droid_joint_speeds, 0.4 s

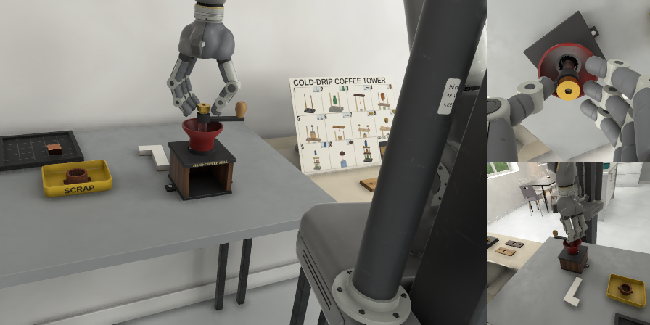R joints -26 16 11 99 -25 76 -51, 483 299 203, 0 0 -100, 38 92 0, 35, tips 0 -30 176, 30 28 178, 0 28 178, -30 28 178. Torso joints 668. Camera -400 409 491, 88 -21 -43, -19 -98 9

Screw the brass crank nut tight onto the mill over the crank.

[0.24, 0.02, 0.28, -0.01, -0.09, 0.01, -1.87, 0.77, 0.000, 0.000, 0.000, 0.000, 0.000, 0.000, 0.000, 0.000, 0.000, 0.000, 0.000, 0.000, 0.000]
